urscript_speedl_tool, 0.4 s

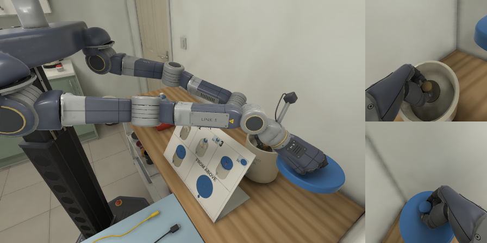R 365 393 371, 60 72 35, 51 0 -86, 9, tips 15 30 123, 15 65 125, 6 44 63, -10 42 56, -22 41 51. L 338 517 579, 14 95 -28, -95 5 -30, 8, tips 15 -31 123, 15 -63 125, 7 -44 65, -9 -41 57, -21 -40 52. Base. Camera 678, -2 55 83, 100 3 0

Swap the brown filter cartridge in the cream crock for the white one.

speedl(in_tool([0.000, 0.000, 0.000, 0.00, 0.00, 0.00]), a=5) # right
rq_move(255) # right
set_thumb([0.000, 0.000, 0.000]) # right
set_index([0.000, 0.000, 0.000]) # right
set_middle([0.000, 0.000, 0.000]) # right
set_ring([0.000, 0.000, 0.000]) # right
set_little([0.000, 0.000, 0.000]) # right
speedl(in_tool([0.038, -0.005, -0.122, 0.00, 0.00, 0.00]), a=5) # left
rq_move(255) # left
set_thumb([0.000, 0.000, 0.000]) # left
set_index([-0.001, 0.003, -0.002]) # left
set_middle([0.000, -0.003, -0.004]) # left
set_ring([-0.002, -0.002, -0.001]) # left
set_little([-0.001, -0.002, -0.002]) # left
set_base([0.000, 0.000, 0.000])
